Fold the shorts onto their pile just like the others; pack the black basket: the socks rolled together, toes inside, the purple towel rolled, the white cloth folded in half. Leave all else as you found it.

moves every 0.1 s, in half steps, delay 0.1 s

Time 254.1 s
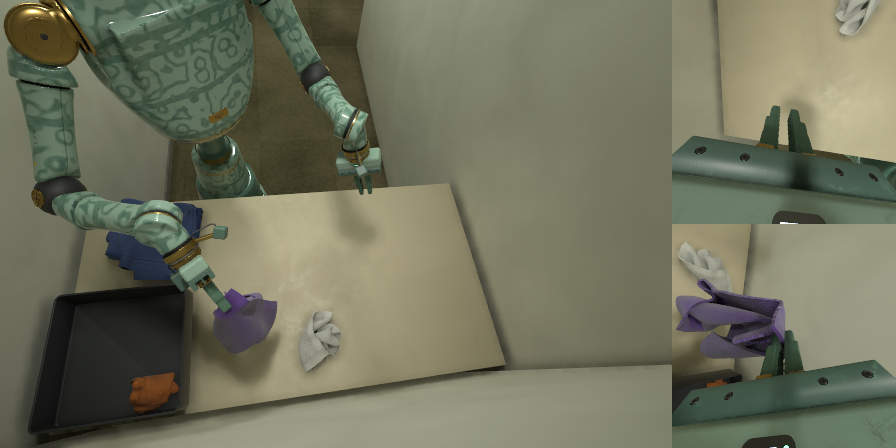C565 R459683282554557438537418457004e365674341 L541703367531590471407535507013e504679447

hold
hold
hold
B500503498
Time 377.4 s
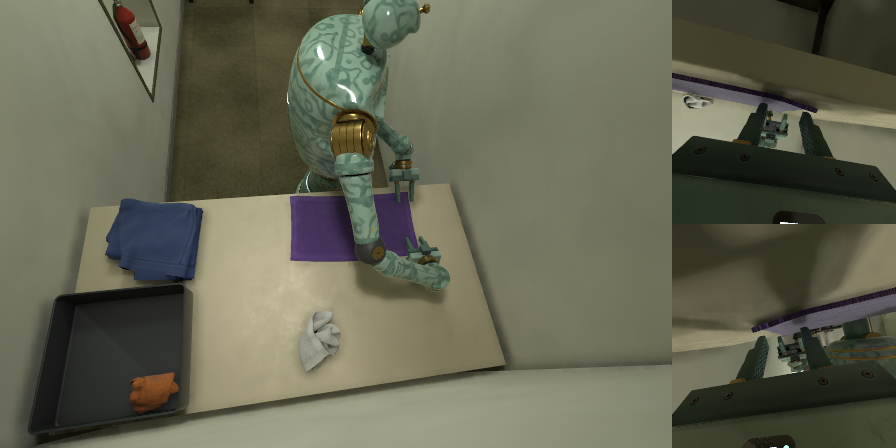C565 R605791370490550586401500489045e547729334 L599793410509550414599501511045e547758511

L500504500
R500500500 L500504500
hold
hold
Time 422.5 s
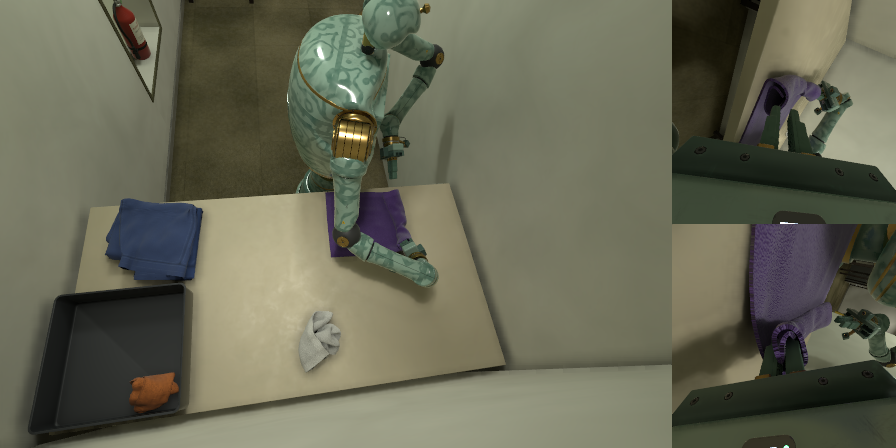C565 R593788368491558581448428546006e533748354 L586781429510547412526414457012e616715527

L499500498492458579507
L500498500490450594500
L500498503488450593503
L501500502488450593500
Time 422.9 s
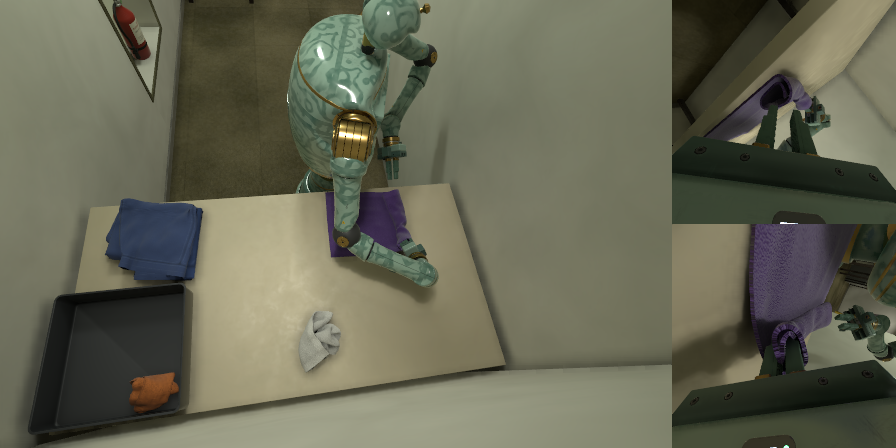C565 R593788368491558581448428546006e533748354 L586781429509548413571435472019e611721534

L500500500490450594504
L500500500490450594500
L500498500488450593504
L498498501488448593500
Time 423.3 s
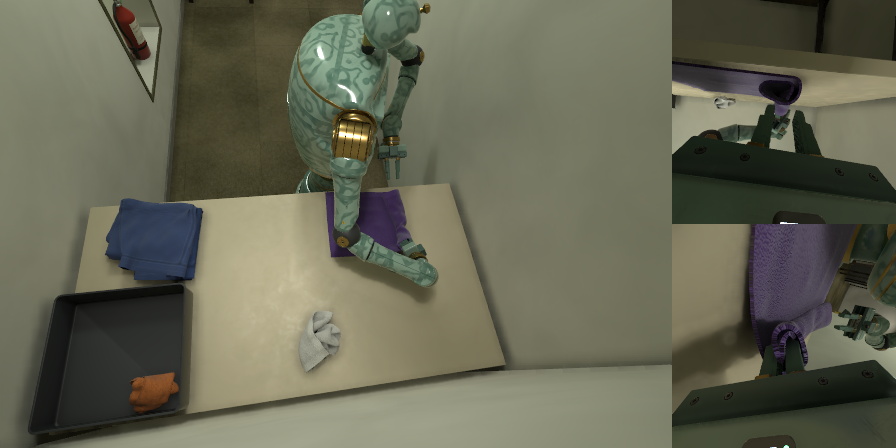C565 R593788368491558581448428546006e533748354 L586781429509548412600498509026e601729542

L498500501490450591503
L500500500490450594500
L500500500490450594504
L500500500490450591500
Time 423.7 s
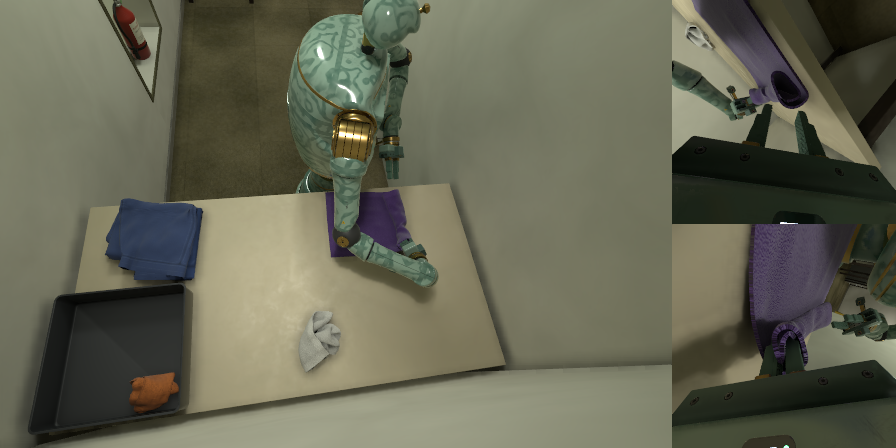C565 R593788368491558581448428546006e533748354 L586781429509547412567562541033e591735546

L500498500490450591503
L498498501488450593500
L498500501488450593504
L500500500490450591500
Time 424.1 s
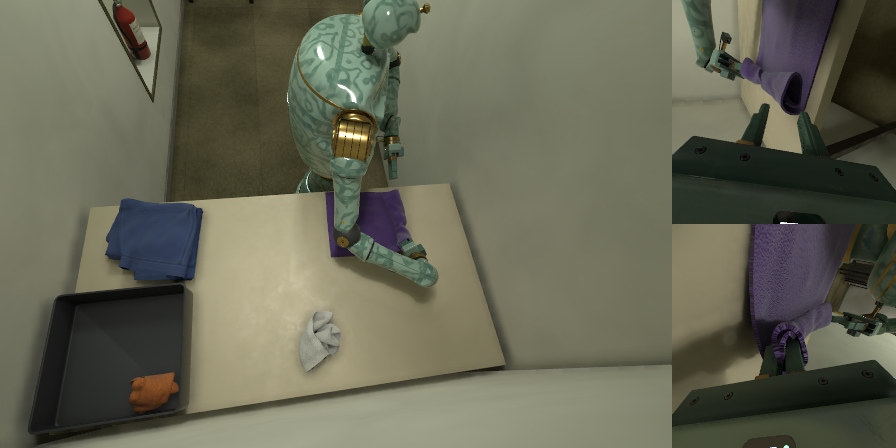C565 R593788368491558581448428546006e533748354 L586781429510547412493588546040e581740548

L500500500491450593504
L500500500491452593500
L500498500490452591503
L500498500490450591500
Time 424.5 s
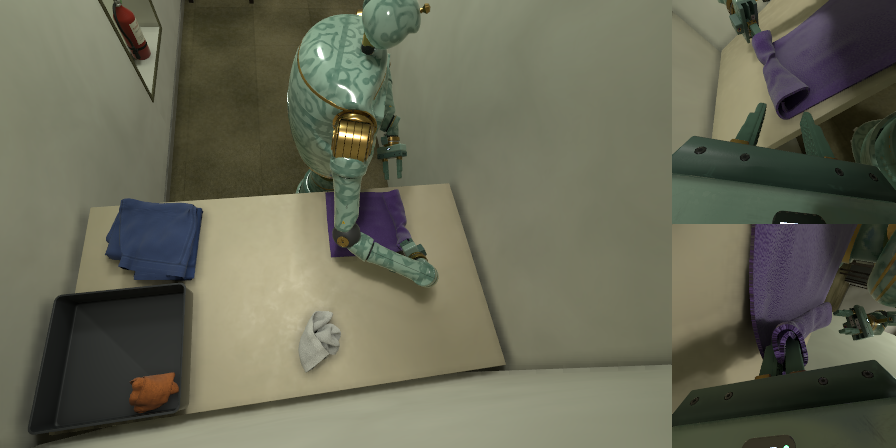C565 R593788368491558581448428546006e533748354 L586781429509547412424560524048e572745548

L500500500488450593504
L500500500488450593500
L500500500491450593503
L498500501491450593500
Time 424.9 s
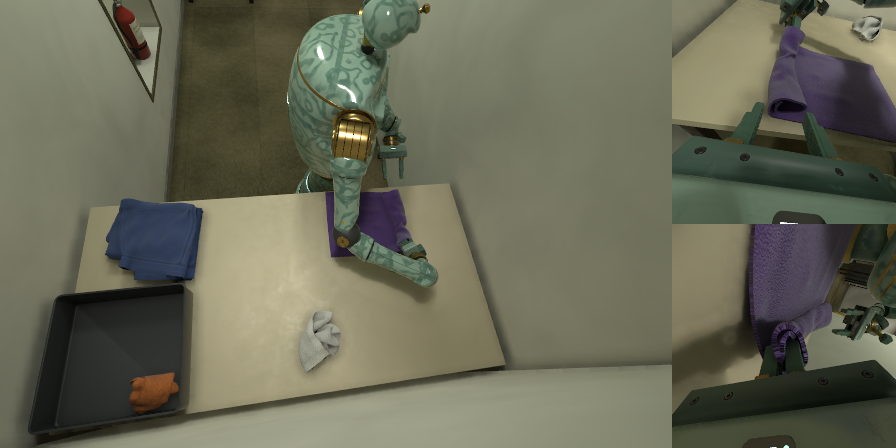C565 R593788368491558581448428546006e533748354 L586781429510547412402487482058e558750546

L498498501490450594504e434518477
L500498500490450594500
L500500500490450591504
L500500500490450591500
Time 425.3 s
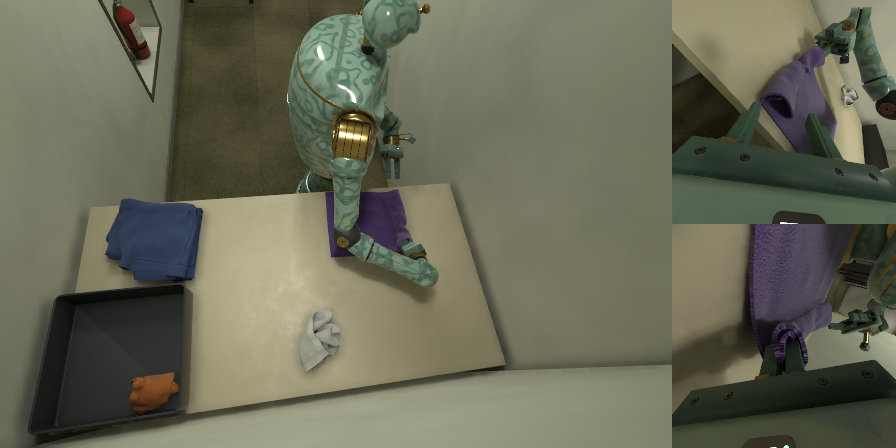C565 R593788368491558581448428546006e532748354 L586781429509547412439433458062e548752542

L500500500490450594503
L499500498490450594500
L500500500491450593504
L500500500491450593500e447502455
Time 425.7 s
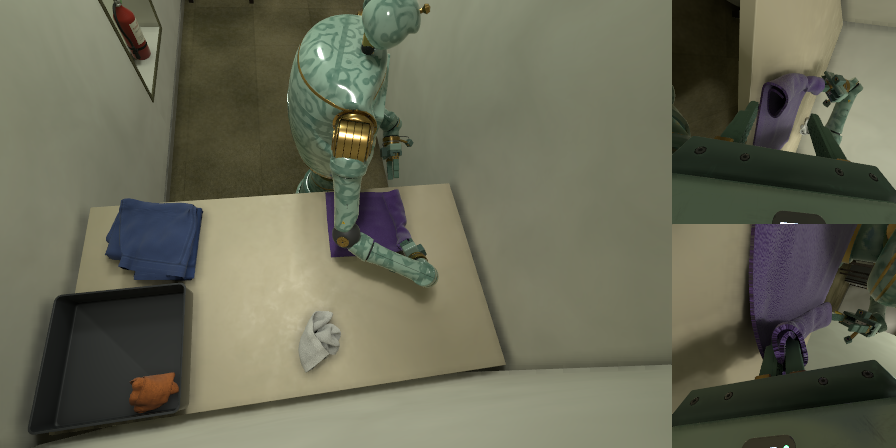C565 R593788368491558581448428546006e532748354 L586781429509547412514412455069e536754535

L500498500490448594503
L500500500490448594500
L500500500490450591504
L500500500490450594500
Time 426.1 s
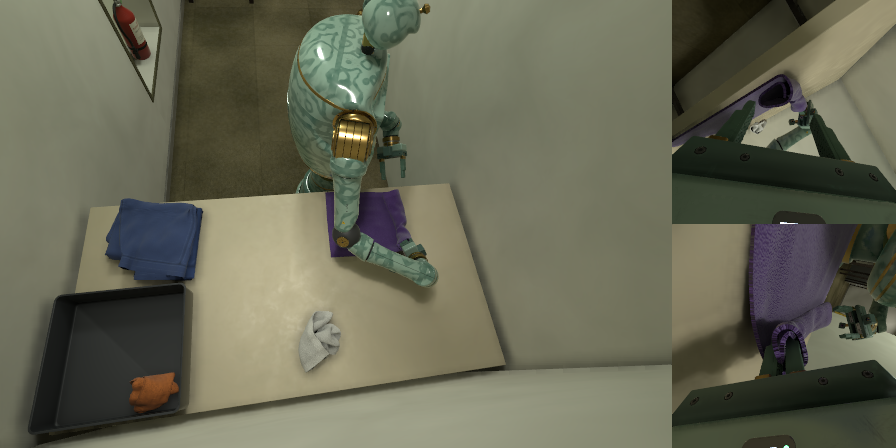C565 R593788368491558581448428546006e532748354 L586781429510547412581445479076e526754525

L500498500489454587500e466492453
L500500500495472553500
hold
L500500500500498503500
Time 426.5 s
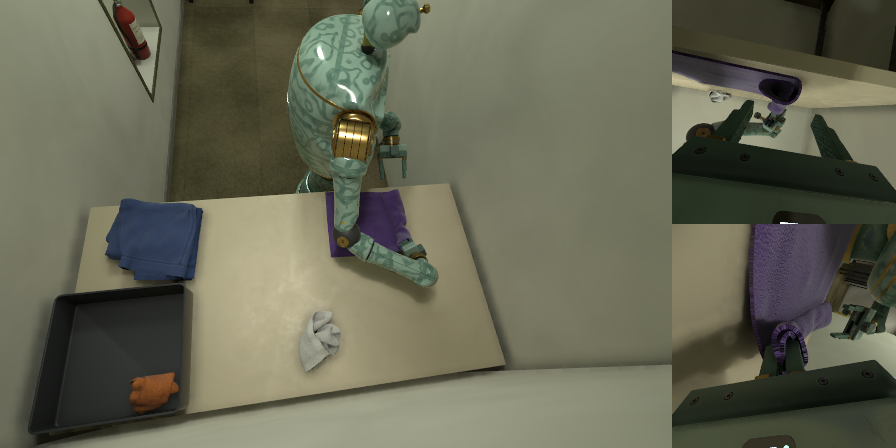C565 R593788368491558581448428546006e533748354 L586781429509547412599499510080e520753516

hold
L497500500499500498492
L500508497493500498500
L504518492482500497492
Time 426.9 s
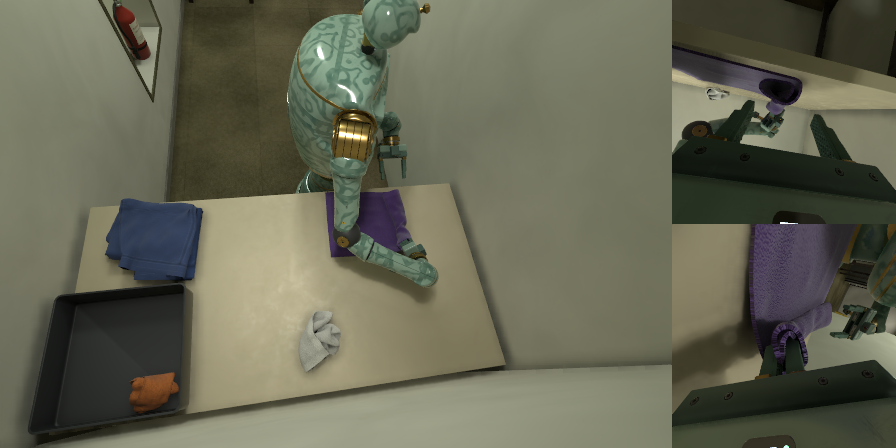C565 R593788368491558581448428546006e533748354 L586781429510547412599500511072e520753516

L508524491476500496500
L508526491476500496492
L508526491475500498500
L506524492476500496492
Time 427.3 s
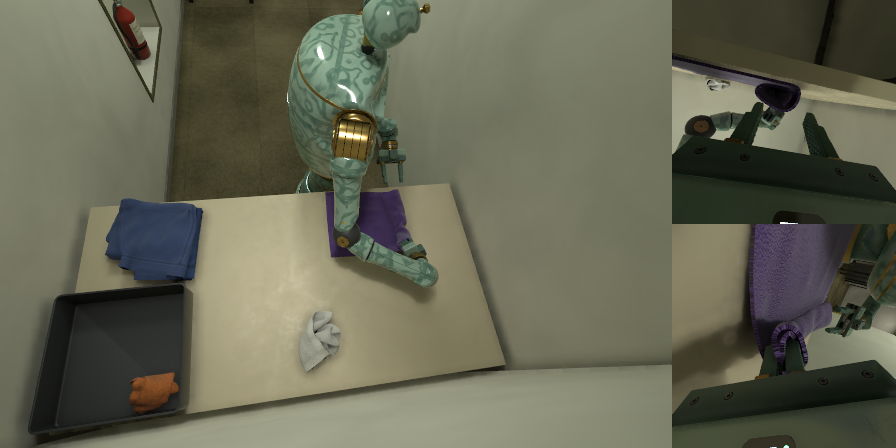C565 R593788368491558581448428546006e533748354 L587786427511533406599500511056e522754518

L505516496485500497500
L502506499493500498492
hold
L500500500500500500492
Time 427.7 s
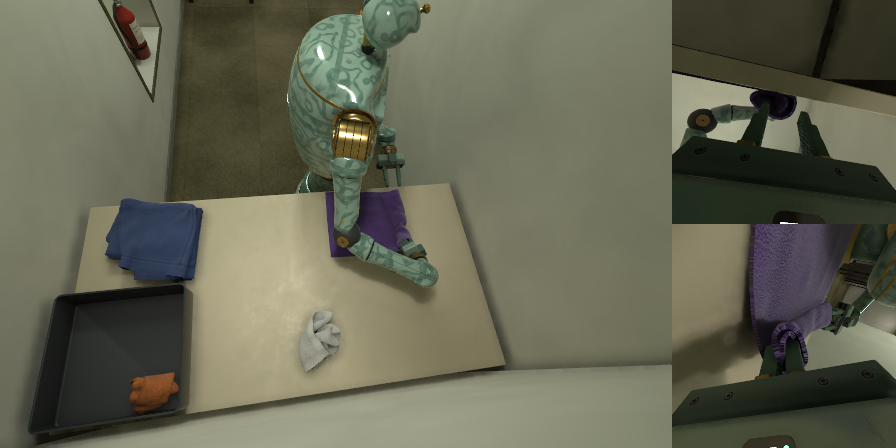C565 R593788368491558581448428546006e533748354 L588790426511521403599499511040e525755517

hold
L500500500501500502492
hold
hold
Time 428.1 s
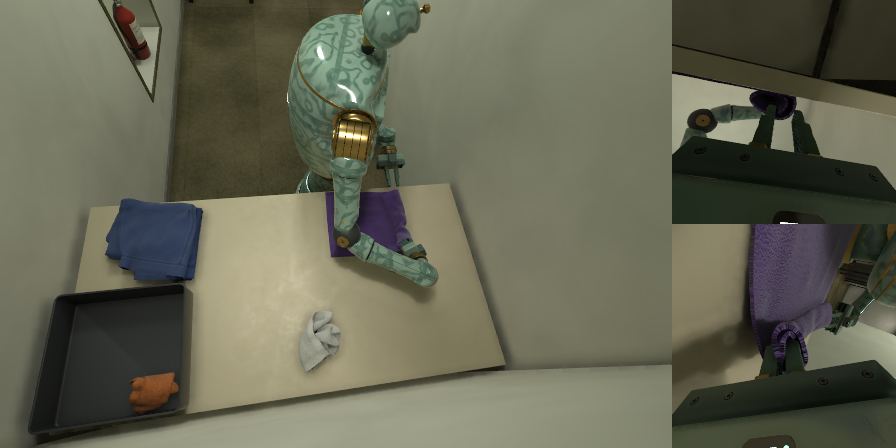C565 R593788368491558581448428546006e533748354 L588790426511521403599500511024e525755517

L491500495497494497500
L484504490496490493495
L483504486496488493500
L489502486498488494500
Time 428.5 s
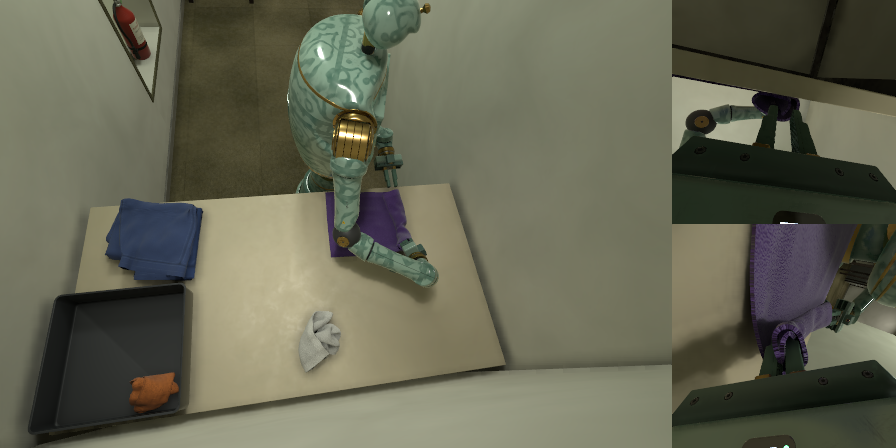C565 R593788368491558581448428546006e533748354 L586790425516519403599497516019e520753514

L494502487498488494500
L499502486499490496500e487496485
L502500480500494497500e501502494
L503500482e510504500
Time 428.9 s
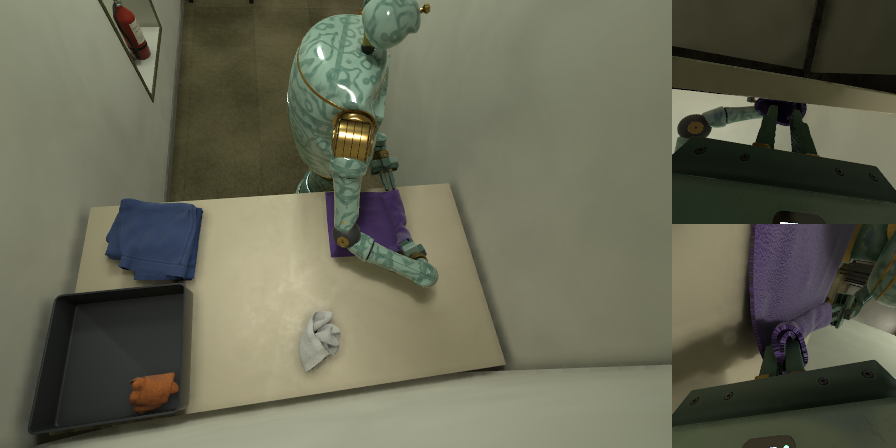C565 R593788368491558581448428546006e533748354 L585791422524517404597494523019e517752510

L502500490e508502501
hold
hold
hold
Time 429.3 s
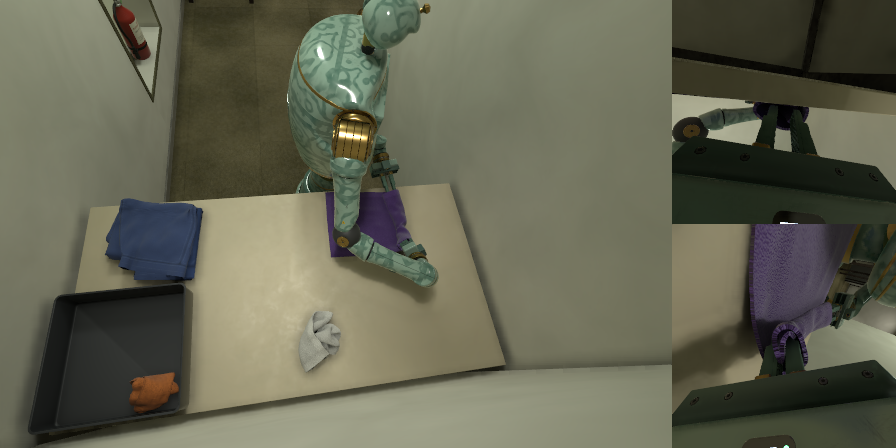C565 R593788368491558581448428546006e533748354 L585791419525517405597493524019e518752510

L506500501
L508500501
L508500501
L508500501
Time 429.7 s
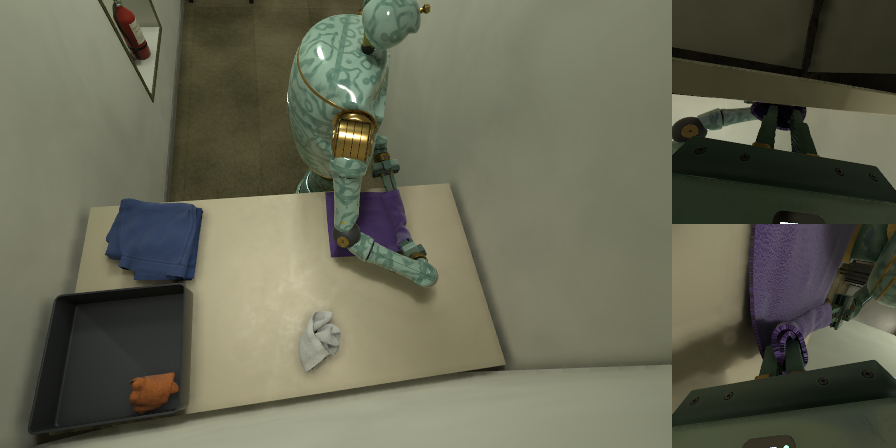C565 R593788368491558581448428546006e533748354 L587791419525517405597493524019e519753510

L510500500500500500497
L510500500
hold
hold
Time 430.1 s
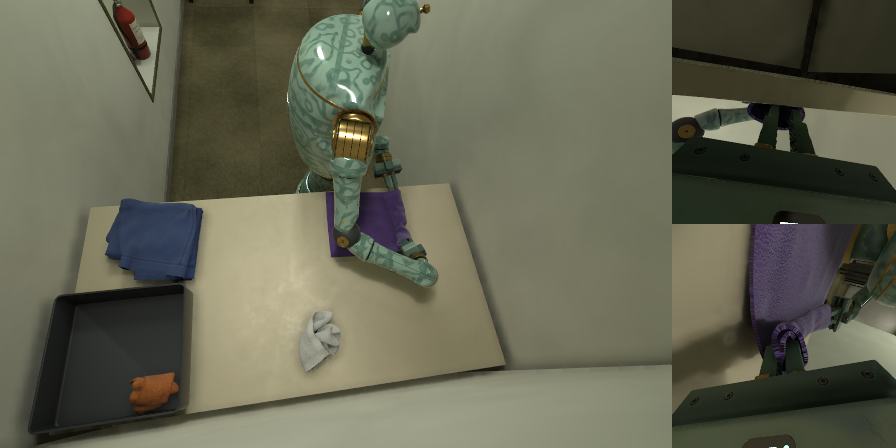C565 R593788368491558581448428546006e533748354 L589791419525517405597493524016e521753510

hold
L498500504
L498500507500502500500
L499500508
hold
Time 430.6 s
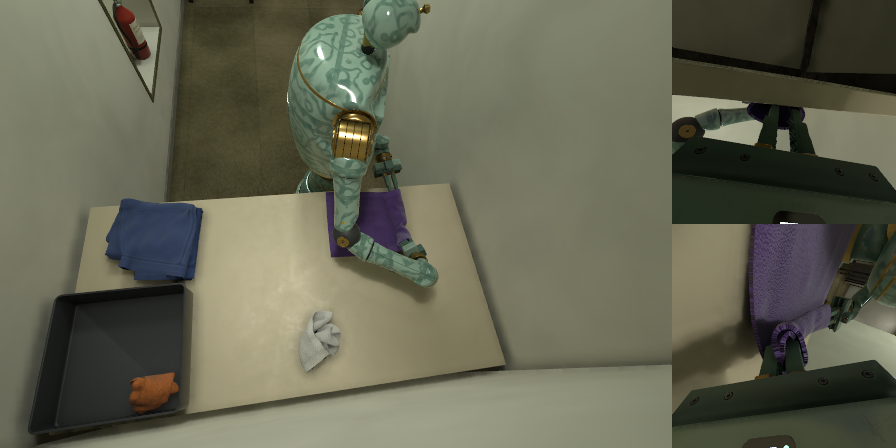C565 R593788368491558581448428546006e533748354 L588791420524517405597493523016e521753511

L503500503
L504500505
L503500503
hold
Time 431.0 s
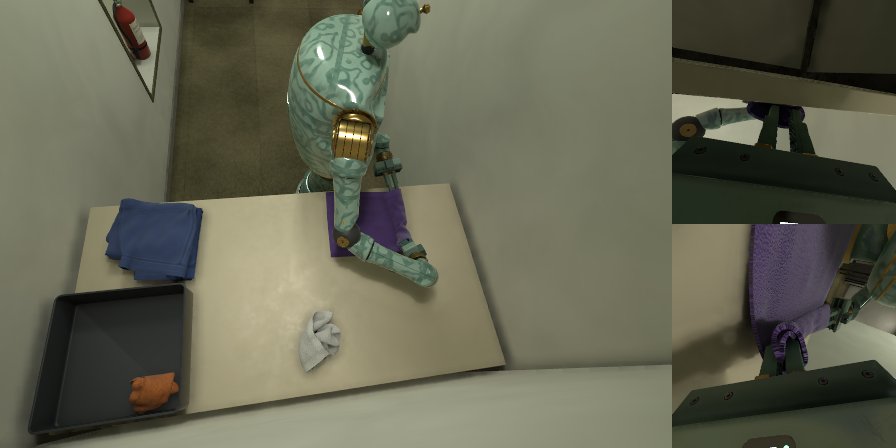C565 R593788368491558581448428546006e533748354 L589791421524517404597493523016e522754512

hold
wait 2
L495498509
L491496518500500500508
L495496519498502501500
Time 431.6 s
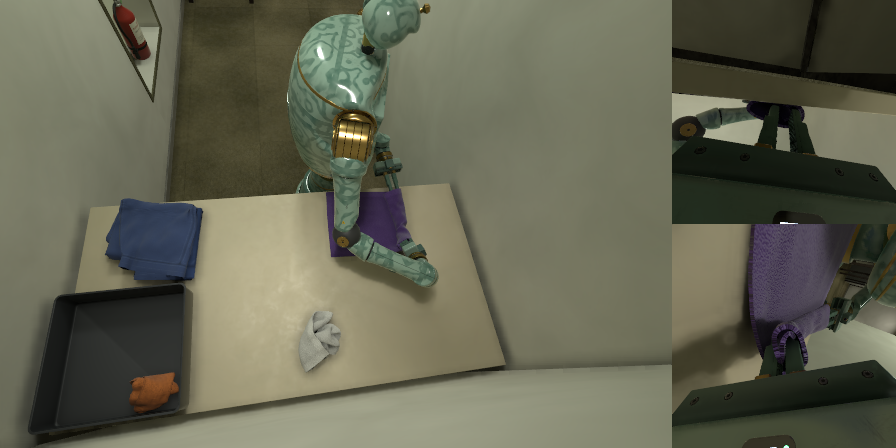C565 R593788368491558581448428546006e533748354 L589791422524517404597493523016e521753512

L501496517497504505508
L511496517498506510500
L517496514499508508500
L512496508499506506500
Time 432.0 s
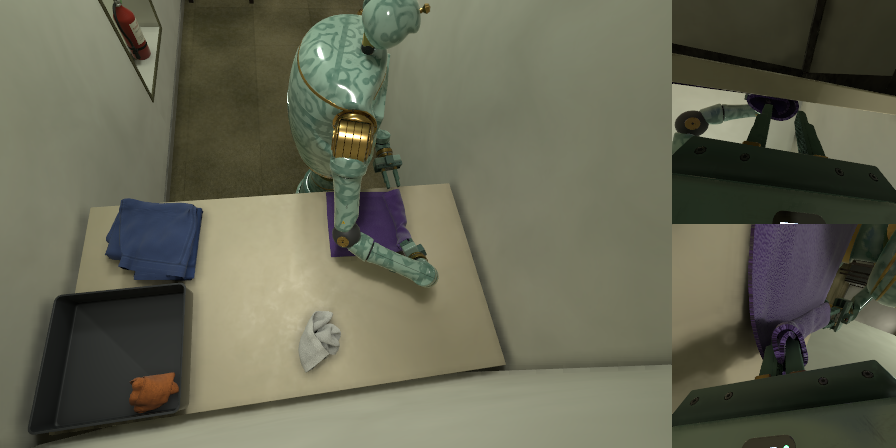C565 R593788368491558581448428546006e533748354 L589791426521517404598497521032e523754517

hold
hold
L498500501
hold
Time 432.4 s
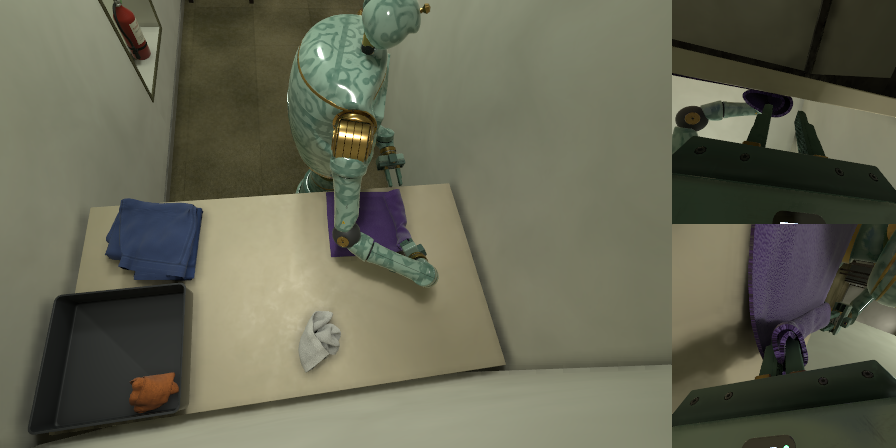C565 R593788368491558581448428546006e533748354 L591790427518517403598500518032e526755518

hold
L501502492497500500504
L504502483494502499508
L505500481
L505500481497502500500
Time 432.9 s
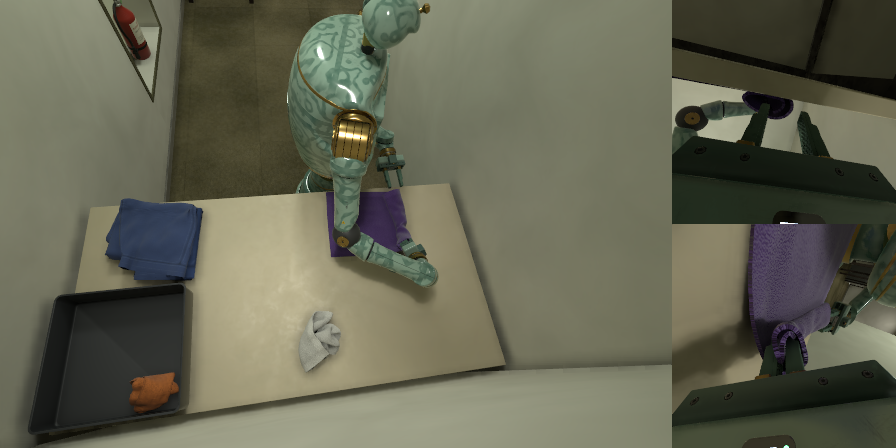C565 R593788368491558581448428546006e533748354 L591791424517515403598500517040e527755516

L504500483
L504500483
L503500482
L503500482
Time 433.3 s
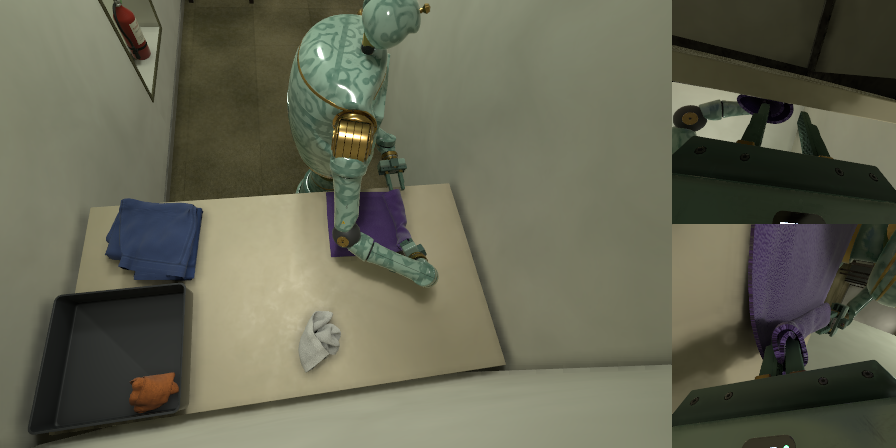C565 R593788368491558581448428546006e533748354 L592791421516514402599500517040e529756514

L502500483
L502500483503500500500
L500498482e500500482
L500498482
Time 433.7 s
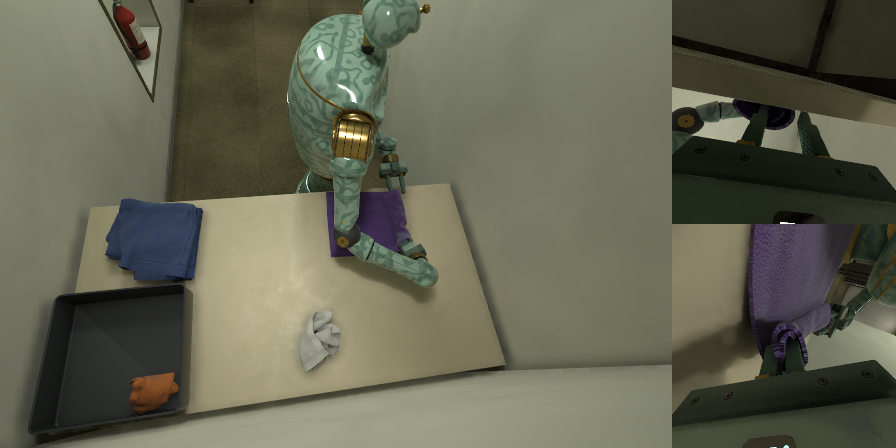C565 R593788368491558581448428546006e533748354 L593791417516515402599500517040e530756511

L501500489
hold
hold
hold
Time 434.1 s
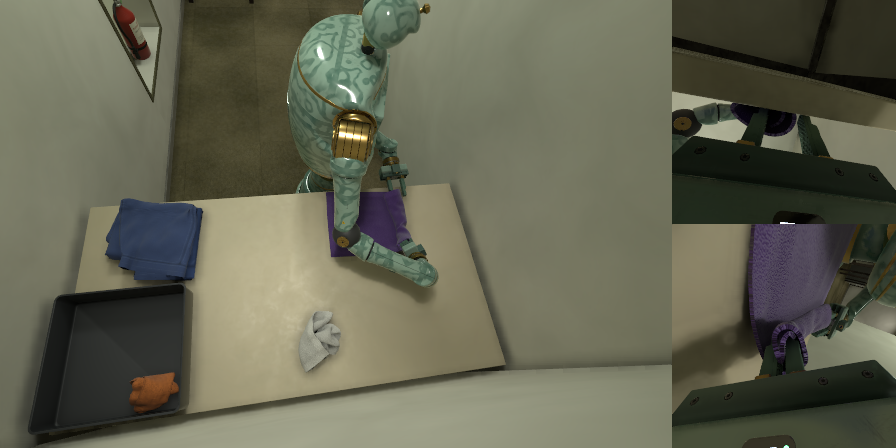C565 R593788368491558581448428546006e533748354 L593791414516515403599500517040e530756509

L499500493510502502500
L499500486521504503500
L502500483524504504500
L502500483521504503500
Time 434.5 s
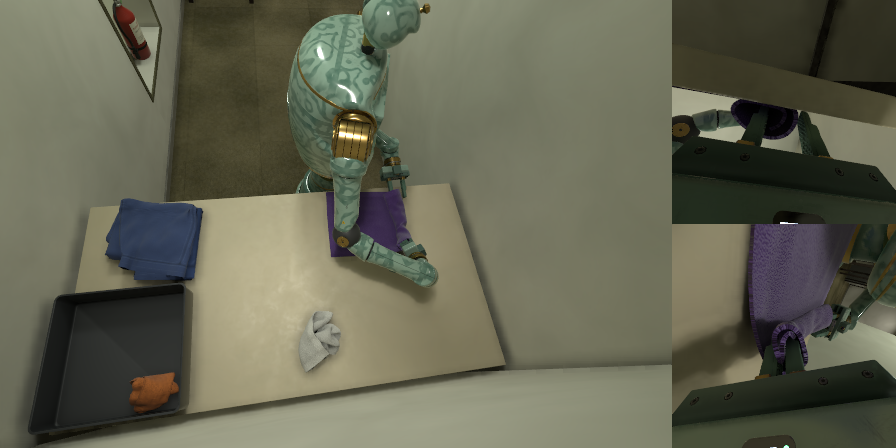C565 R593788368491558581448428546006e533748354 L593791412514525404599500515040e531756509

L503500482518504503500
L502500483517504502500e518504490
Le514504499
L502500499503502500500
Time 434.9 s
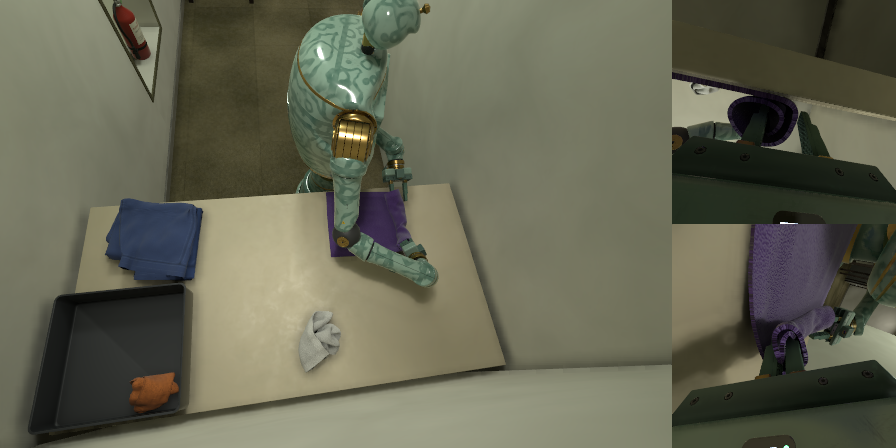C565 R593788368491558581448428546006e533748354 L593791409511537408599500512040e535757507

hold
hold
L500500500500500500492
hold
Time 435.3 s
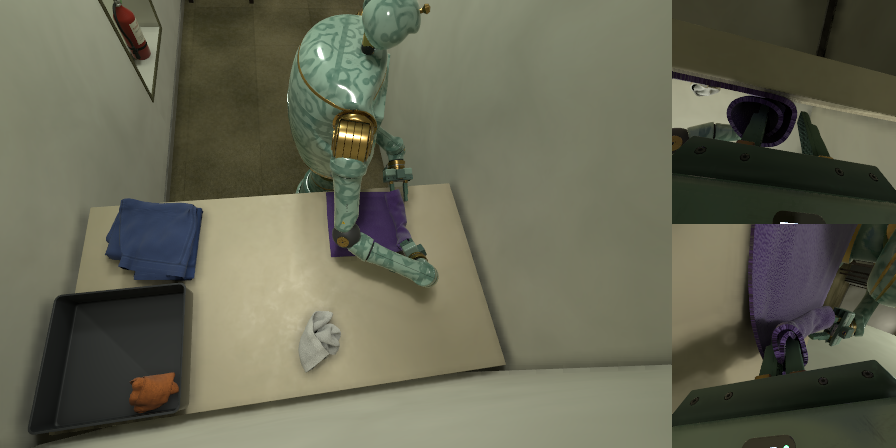C565 R593788368491558581448428546006e532748354 L593791409510538408599500511040e536757507

L498498501500500500492
hold
hold
L500500500
L500500500500500500492
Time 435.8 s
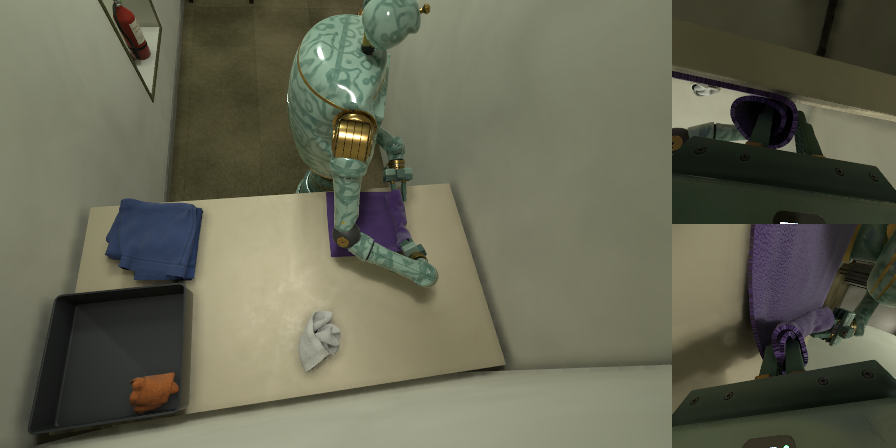C565 R593788368491558581448428546006e532748354 L593791409510538408599500511028e535757507

hold
L500500500500500500494
hold
hold
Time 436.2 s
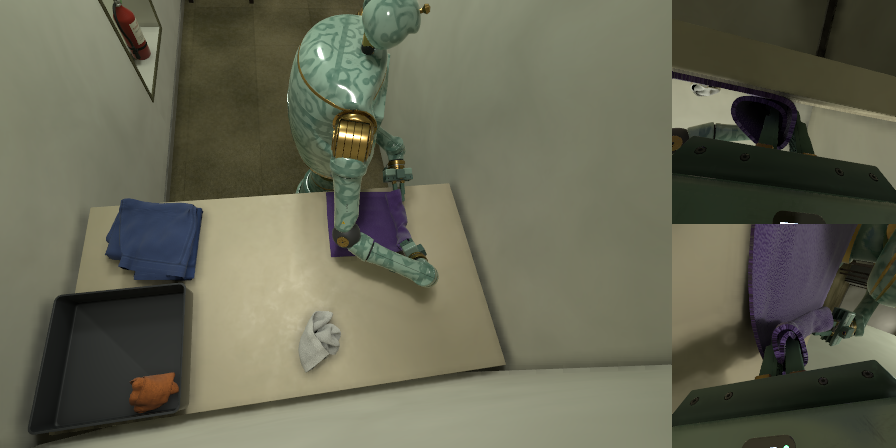C565 R593788368491558581448428546006e532748354 L593791409510538408599500511014e536757507

L500498500500500500494
hold
L500500500500500500497
hold
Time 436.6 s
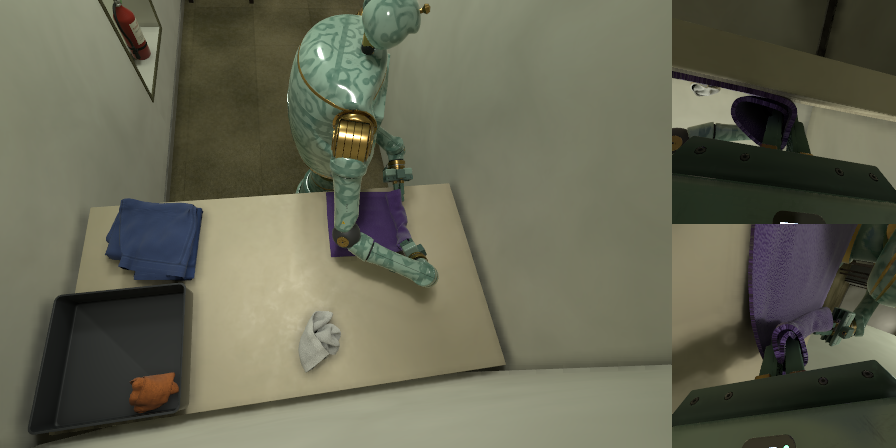C565 R593788368491558581448428546006e532748354 L593791409510538408599500511008e536757507

hold
hold
L498498501500500500497
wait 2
L500500500
hold
R500500500498502501500
R500500500499508511500e501500502
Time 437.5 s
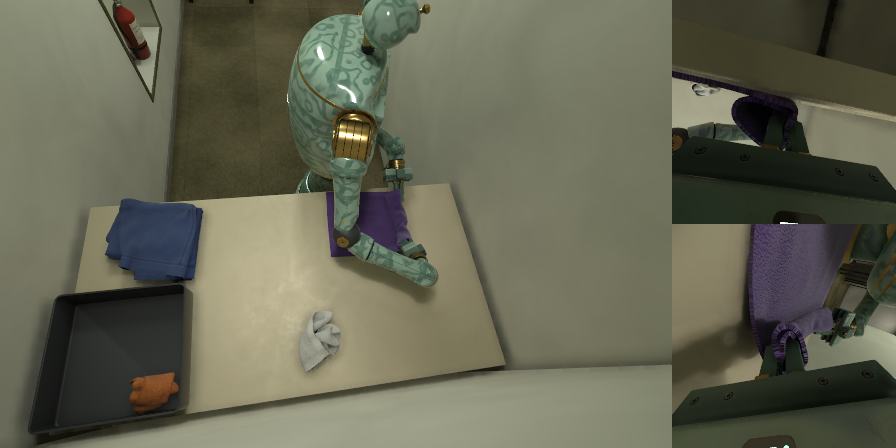C565 R593788368491558581448428546006e532748354 L593791409510538408599500511006e536757507

R500500500498514520500
R500502500498518525500
R497502500498518525500
R497500500497510515500
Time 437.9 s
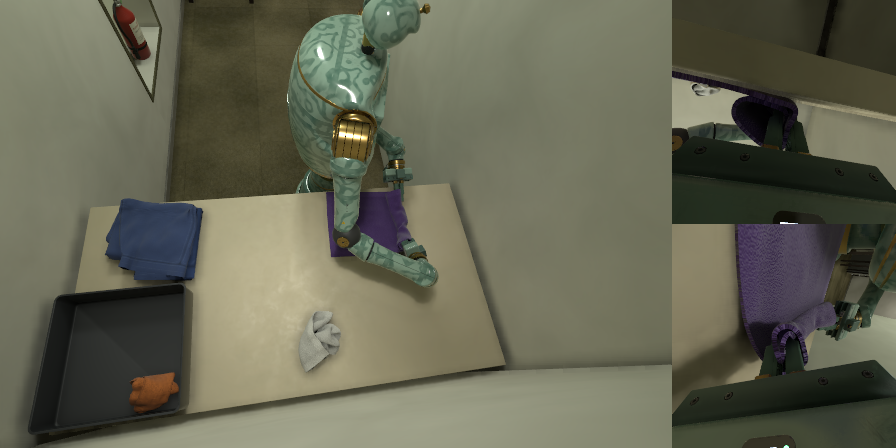C565 R593789368491558581462423551006e532748353 L593791409510538408599500511006e536757507

R500500500499504506500
hold
hold
R500498500500500500510
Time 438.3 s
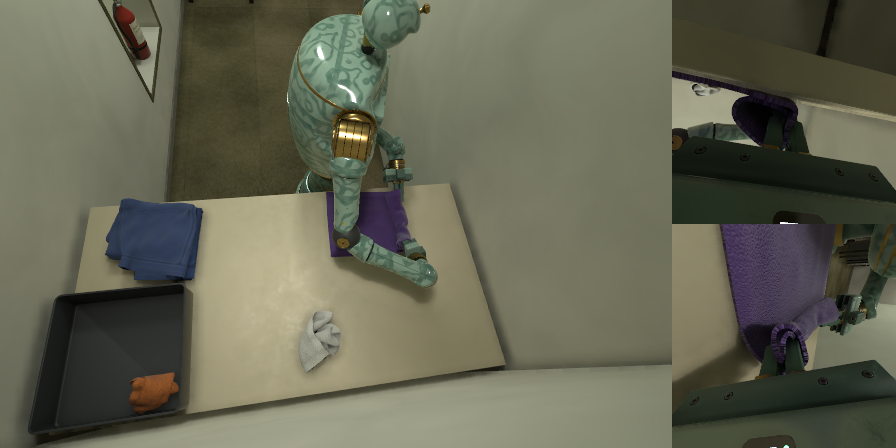C565 R593789368491557581470420553006e532747353 L593791409510538408599500511006e536757507

R500498500500500500508
hold
hold
hold
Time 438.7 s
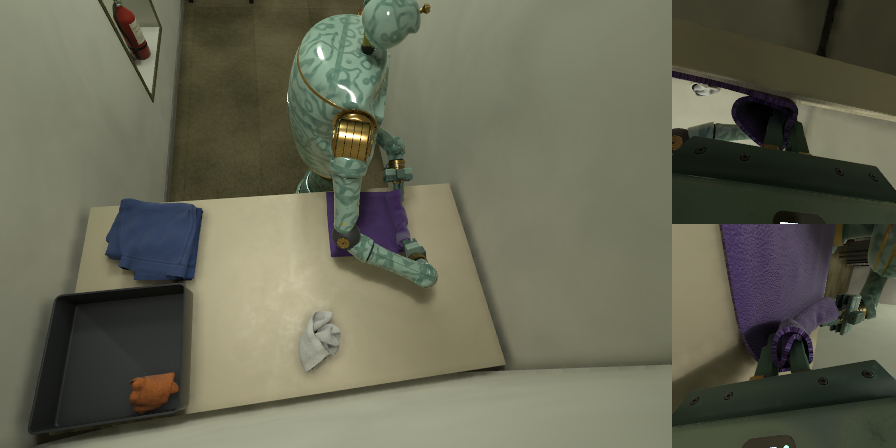C565 R593789368491557581470420553014e532747353 L593791409510538408599500511006e536757507

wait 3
R501496492499504506500
R502492483499508511500
R502490477499506508500
R502490475503502503500
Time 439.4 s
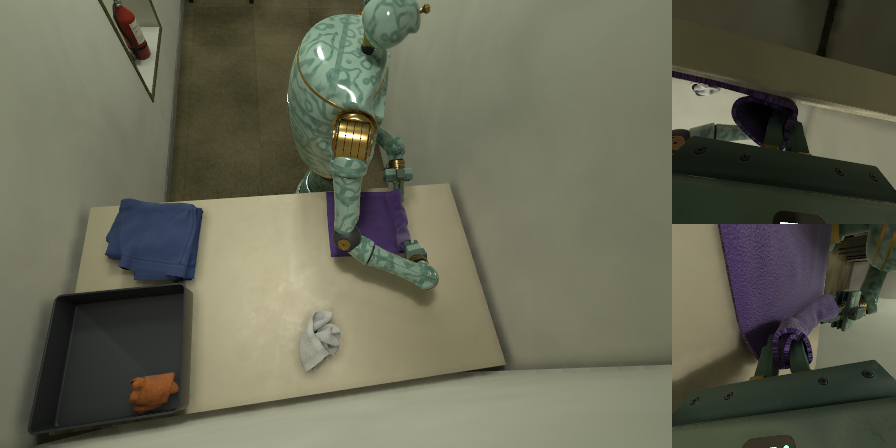C565 R593787365491557582476419554014e533745350 L593791409510538408599500511006e536757507

R501490473
R503490472503500500500
R503490472503500500500
R502488475503500500500
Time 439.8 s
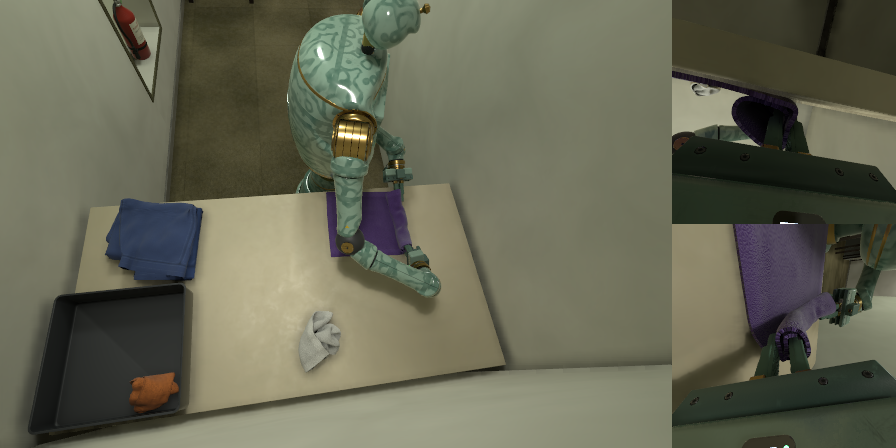C565 R594785359491555583477418552014e535742345 L593791409510538408599500511006e536757507

R502486475503500500500
R502488475503500500500
R502488475503500500500
R502486477503500500500
